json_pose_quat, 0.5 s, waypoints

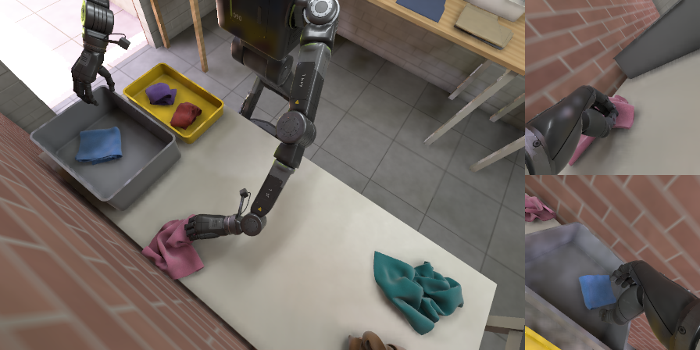R 524 -248 212, 10 2 -99, 98 16 10, 60, tips 15 9 124, 21 84 125, 4 84 125, -13 85 122, -28 86 109. L 645 235 24, 34 -43 -84, -53 65 -55, 0, tips 15 -53 117, 21 -57 123, 4 -56 122, -13 -58 122, -27 -60 110. Base. Camera 709 492 892, -38 -20 -90, -60 80 7
{"right": {"position": [0.524, -0.248, 0.212], "rotation": [0.032, 0.648, 0.760, 0.040], "gripper": 0.060, "thumb": [0.015, 0.009, 0.124], "index": [0.021, 0.084, 0.125], "middle": [0.004, 0.084, 0.125], "ring": [-0.013, 0.085, 0.122], "little": [-0.028, 0.086, 0.109]}, "left": {"position": [0.645, 0.235, 0.024], "rotation": [0.093, -0.320, 0.903, -0.271], "gripper": 0.000, "thumb": [0.015, -0.053, 0.117], "index": [0.021, -0.057, 0.123], "middle": [0.004, -0.056, 0.122], "ring": [-0.013, -0.058, 0.122], "little": [-0.027, -0.060, 0.110]}, "base": [0.000, 0.000, 0.000]}

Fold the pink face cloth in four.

{"right": {"position": [0.524, -0.248, 0.213]}, "left": {"position": [0.646, 0.235, 0.024], "thumb": [0.016, -0.052, 0.120], "index": [0.021, -0.052, 0.123], "middle": [0.004, -0.056, 0.124], "ring": [-0.013, -0.054, 0.122], "little": [-0.027, -0.056, 0.110]}}
